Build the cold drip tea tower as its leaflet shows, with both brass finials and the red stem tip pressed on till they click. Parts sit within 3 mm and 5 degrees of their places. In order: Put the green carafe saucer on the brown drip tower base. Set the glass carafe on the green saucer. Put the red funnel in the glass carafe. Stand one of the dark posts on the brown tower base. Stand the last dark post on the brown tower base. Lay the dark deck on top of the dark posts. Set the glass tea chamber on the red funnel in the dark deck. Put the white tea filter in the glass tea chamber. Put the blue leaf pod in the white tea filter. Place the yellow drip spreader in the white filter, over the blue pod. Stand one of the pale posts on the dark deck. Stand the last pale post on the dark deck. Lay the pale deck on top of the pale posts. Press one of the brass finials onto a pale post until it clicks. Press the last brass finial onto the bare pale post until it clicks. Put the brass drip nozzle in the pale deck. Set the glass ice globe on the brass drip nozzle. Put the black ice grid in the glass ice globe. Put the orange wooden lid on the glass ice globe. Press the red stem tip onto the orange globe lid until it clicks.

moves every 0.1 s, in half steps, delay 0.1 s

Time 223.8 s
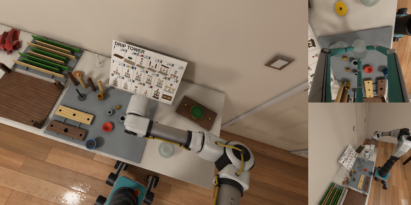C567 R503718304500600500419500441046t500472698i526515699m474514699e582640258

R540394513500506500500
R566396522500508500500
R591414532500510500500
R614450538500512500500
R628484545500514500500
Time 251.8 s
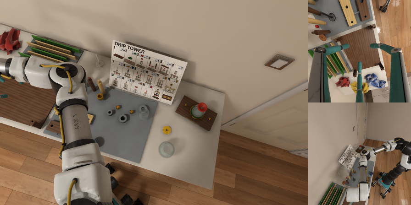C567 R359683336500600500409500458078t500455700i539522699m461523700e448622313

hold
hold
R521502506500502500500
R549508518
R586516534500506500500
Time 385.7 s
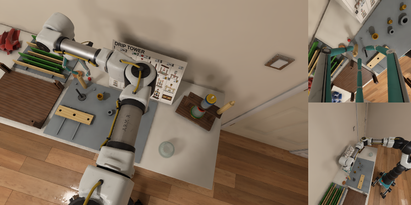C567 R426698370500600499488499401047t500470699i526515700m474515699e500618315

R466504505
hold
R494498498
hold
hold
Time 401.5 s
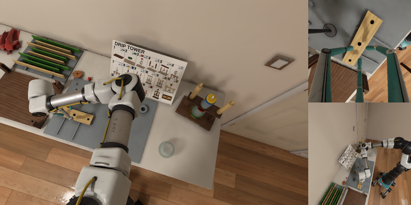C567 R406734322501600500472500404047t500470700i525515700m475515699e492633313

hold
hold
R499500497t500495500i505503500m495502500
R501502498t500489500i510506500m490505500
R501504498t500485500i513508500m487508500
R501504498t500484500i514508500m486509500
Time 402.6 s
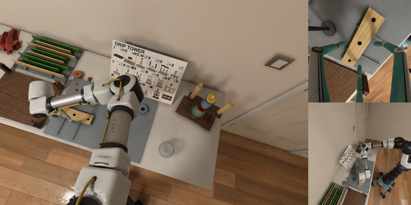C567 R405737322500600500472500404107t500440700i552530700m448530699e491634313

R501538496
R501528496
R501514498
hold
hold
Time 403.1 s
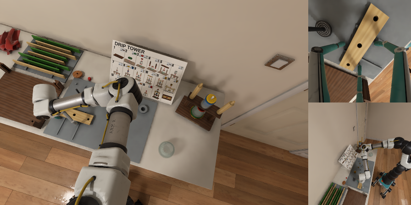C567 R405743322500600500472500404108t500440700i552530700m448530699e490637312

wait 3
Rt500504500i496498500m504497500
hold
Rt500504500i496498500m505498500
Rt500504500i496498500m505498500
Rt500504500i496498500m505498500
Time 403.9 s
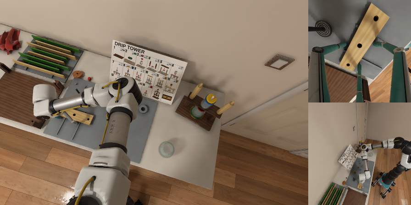C567 R405743322500600500472500404099t500444700i548528700m452528699e490637312

Rt500504500i496498500m504497500
Rt500505500i496498500m504497500
Rt500505500i496497500m504497500
Rt500505500i496497500m504498500
Rt500505500i496497500m504498500
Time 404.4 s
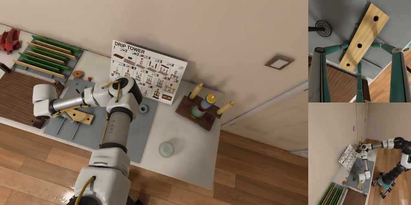C567 R405743322500600500472500404083t500452700i542524700m459524699e490637312

Rt500500499i496498500m504498500
Ri499500500m504497500
Rm504497500
Rt500504500i496497499
Rt500510499i490494498m507495498
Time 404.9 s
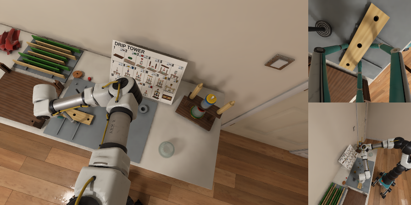C567 R405743322500600500472500404077t500452699i539523700m464521700e490637312

Rt500514498i486491497m512492497
Ri490492499
Ri495492499m507491499
Rt500511499i497491499m504490499
R499484497
R499460497e506478507
R499426497i497491499m503490499e515462510
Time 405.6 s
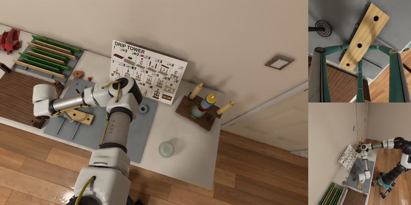C567 R405743322500600500472500404067t500454699i531521699m470520698e490637312

R501392498
R501372496i498491499m502490499
R501364498
R501376496i499491499m502490499
R501398496
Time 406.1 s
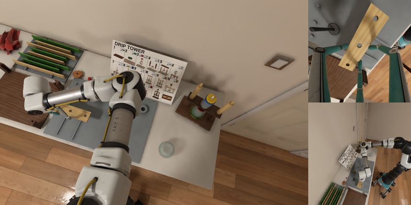C567 R405724322500600500472500404067t500454699i531520699m470519699e494629314

R500430496
R499460497i500491499m501490499
R499480497
hold
hold
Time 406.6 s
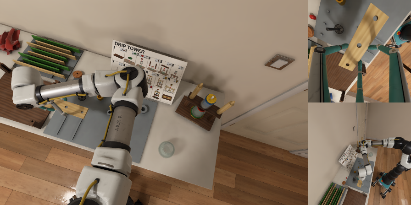C567 R405711322500600500472500404067t500453699i531519699m469519699e495624315

hold
hold
R524490498
R551480500500502500500
R590466504500504500500
R616456505
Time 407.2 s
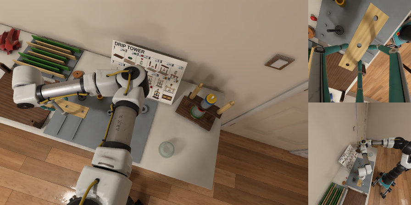C567 R408710323500600500472500404067t500453699i531519699m469519699e498623314

R635450505500504500500
R643448506500504500500
R647446507501506498500
R647446507499506497500
R647444507499506497500
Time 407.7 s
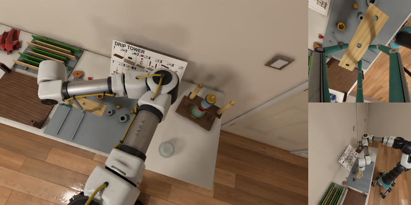C567 R432702324499600500469500405067t500453699i531519699m469519699e522616308

R645444507
R647444506501506498500
R647446506
R647444507501506498500e603460402
R647446506498506499500
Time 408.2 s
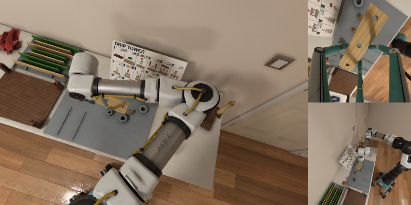C567 R461691326500600501466501406067t500453699i532519699m469519699e545606292

R647446507498506499500
R647446506
R647444507501506498500
R647444506e560482396
R647444506501506498500
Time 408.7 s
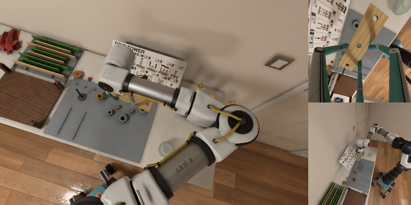C567 R490682328500600500463500407067t500453699i532519699m469519699e562599272

R647444507
R647446506499506497500
R647446507501506498500e528490425
R647448507499506497500e522492436
R648452508501506498500e518494440
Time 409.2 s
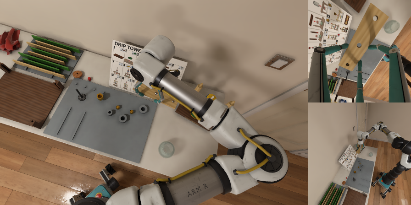C567 R518671330501600500459500409067t500453699i532519699m469519699e570596254

R649460506t500514498i501492499e514498450
R651468507501506498500
R653476508501506498500
R655486508501506498500
R655494508501506498500
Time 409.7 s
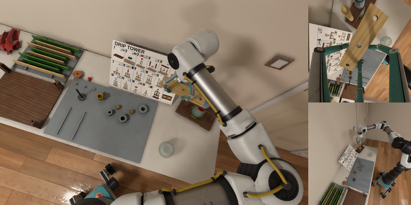C567 R548664332501600500456500410067t500453699i532519699m470519699e574595243

R653500508501506498500e501504496
R649502506501506498500e500508506
R638504507
R613502506501504498500
R584502503
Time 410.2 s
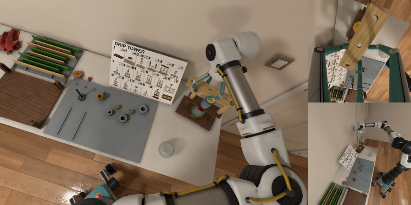C567 R577664334500600500452500412067t500453699i532519699m470519699e574595241

R549500501
hold
R507496498
hold
hold
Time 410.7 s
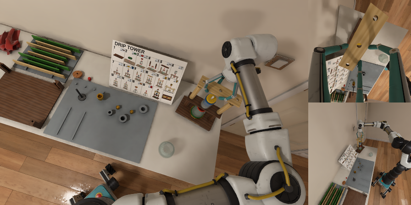C567 R589665335501600500452500413067t500453699i532519699m470519699e574595242

R496496499501500498500
hold
hold
R496502499
R496508500
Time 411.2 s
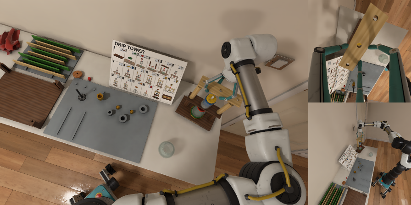C567 R589665335501600500452501413067t500453699i532519699m470519699e574595242

R494514500498502499500
R494516500
R494514500
R496512499
R496510499
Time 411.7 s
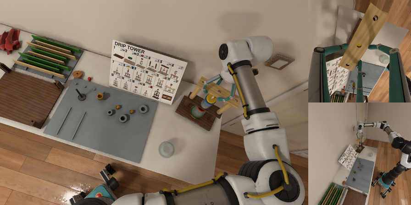C567 R588668335502600499451500413067t500453699i532519699m470519699e574596242

R496510499
R496518499
R496526499
R496528499
R496524499
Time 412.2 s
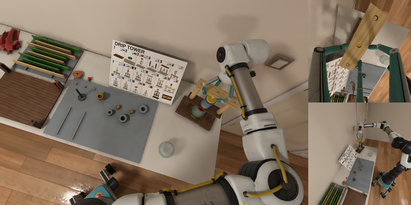C567 R588672335502600499451500413067t500453699i532519699m470519699e574596242

R496516499
hold
hold
hold
Rt500510499i500494500m501493500
Rt500503500i500498500m500498500
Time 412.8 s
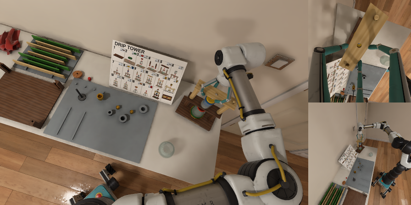C567 R588675335502600500451500413068t500452699i532519699m470519699e574597242

Rt500499500i501500500m499500500
Rt500499500i501501500m499501500
Rt500499500i502501500m498501500
Rt500498500i503501500m497501500
Rt500495500i507503500m493503500
Rt500490500i513507500m485507500
Rt500487501i516509501m483509501
Rt500492501
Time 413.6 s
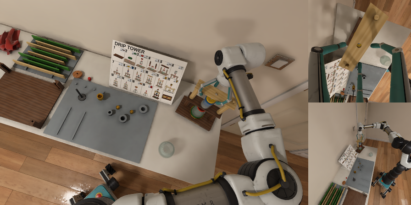C567 R588675335502600499451500413093t500442699i544526699m457525699e574597242

Rt500499500m494503500
Rt500503500m498501500
R496492499
R496472499
R496444499
R488408498e496490511
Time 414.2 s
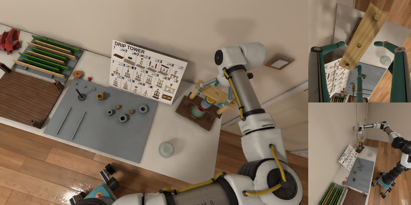C567 R588674335502600500451500413108t500439700i552530700m448530699e574597242

R473390498
R435410497
R397450496500502500500
R366494493
R353526493499504502500
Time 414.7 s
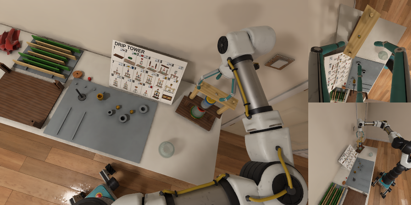C567 R581658335502600500451501413108t500439700i552530700m448530700e574594242

R353546494
R355562495499504502500e497518526
R364574494499504502500
R370586494
R379598493
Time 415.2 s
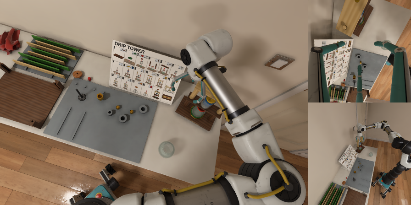C567 R554667334502600500448501414108t500439700i552530700m448530700e574595244

R387606494501502503500
R391612494501502503500e485518552
R395616495501504503500e483522558
R395618495
R395616495
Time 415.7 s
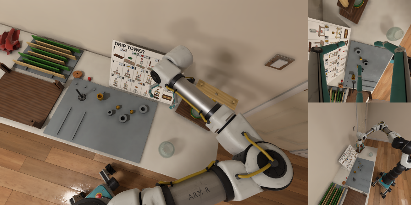C567 R532688333501600500447500415108t500439700i552530700m448530700e571597252

R396616493501502503500
R397616491
R398618492e455528588
R398616494502502501500
R401612495
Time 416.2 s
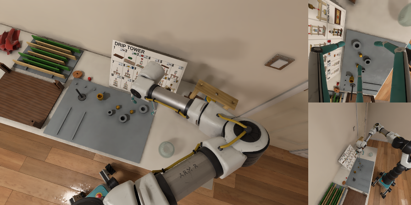C567 R512711333500600499446500416108t500439700i552530700m448530700e565600267

R408604496502504501500
R426586494
R443564494
R465538496
hold
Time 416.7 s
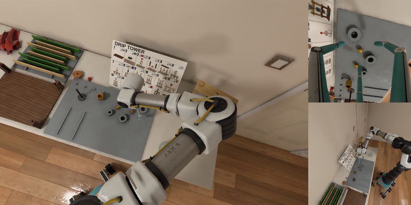C567 R495730333501600500444500417108t500439700i552530700m448530700e554606283

hold
hold
hold
R500514496t500502500i498498500m502498500
R500530496t500508500i493496500m507496500
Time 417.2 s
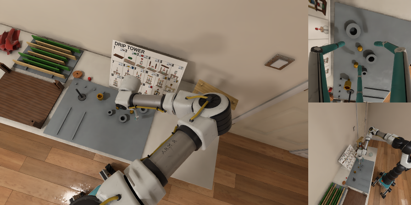C567 R493733333500600500444500417108t500439700i552530700m448530700e552607285

R500544496t500511500i490494500m510494500
R500548496t500511500i490494500m510494500
R499542497t500512500i490494500m510494500
R499534497t500512500i490494500m510494500
Rt500512500i490494500m510494500
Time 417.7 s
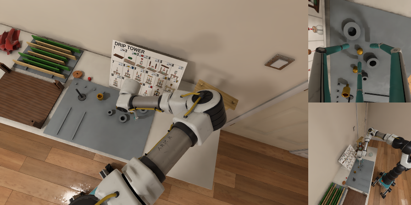C567 R493741332500600500444500417073t500457700i537521700m463521700e549609289

R500510496t500512500i489494500m511494500
R501502496t500504499i496498499m504498499
Rt500508498i490494498m510495498
Rt500501500i499500500m501500500
Rt500504500i496498500m504498500
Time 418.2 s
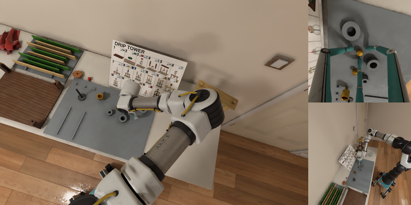C567 R493744332500600500444500417041t500472698i523513698m477514698e548610290

Rt500500501i500500501m500500501
Rt500504501i497498501m503498501
Rt500504501i497498501m503498501
Rt500505500i496497500m504497500
Rt500506500i495497500m505497500
Rt500506500i495497500m505497500
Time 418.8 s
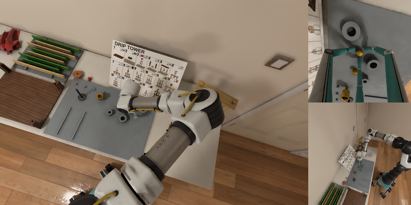C567 R493744332500600500444500417033t500477700i519511700m480511700e548610290

Rt500506500i495497500m505497500
Rt500506500i495497500m505497500
Rt500506500i495497500m501500500
Rt500502499i497499499m503499499
Rt500508496i489494495m511493495
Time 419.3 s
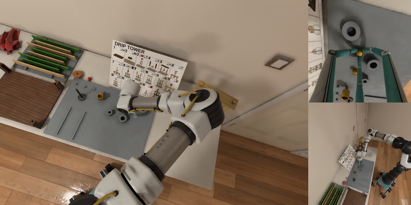C567 R493744332500600500444500417019t500486700i514508700m485508700e548610290

Rt500513494i483490492m518489492
hold
Rt500512496m517492494
Ri483490493
Rt500511497
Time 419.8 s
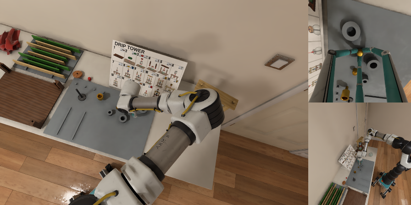C567 R493744332500600500444500417016t500488698i513508700m487507699e548610290

hold
hold
R499474497
R499452497
R501438498
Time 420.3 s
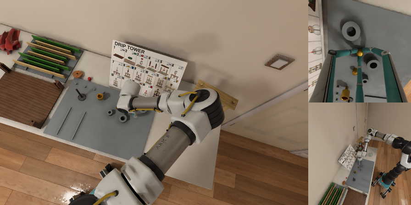C567 R493743332500600500444500417016t500487699i513507700m487508699e548610290

R501440496
R499458497
R499476497
hold
hold
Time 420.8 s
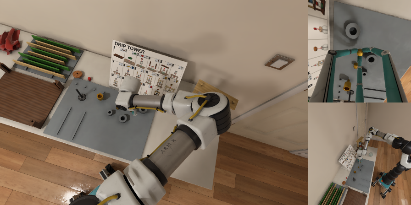C567 R493734332500600500444500417016t500487699i513507700m487508699e552607286

hold
R517480495500502500500
R536462494500506500500e531490467
R564438494500510500500e550480440
R584420491499514502500e560478420
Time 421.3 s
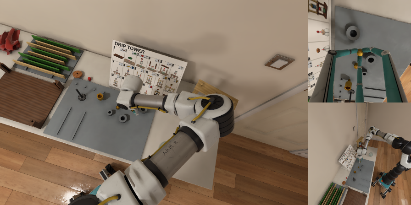C567 R496731332500600500443500418016t500487699i513507700m487508699e554606284

R597406491497516501500
R603400491498518499500m517493494
R606398490498518499500
R609398489498518499500
R609398489498518499500e539480412
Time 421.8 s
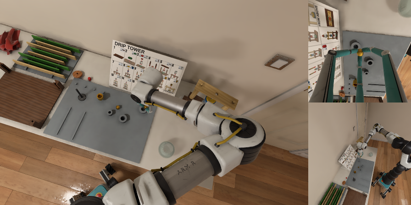C567 R515714331500600500434499425016t500488699i513507700m487508699e565601267

R608396491498518499500e532482418
R608396491498518499500e529490421
R608396491498518499500i481490492
R608398491498518499500
R608398491498518499500
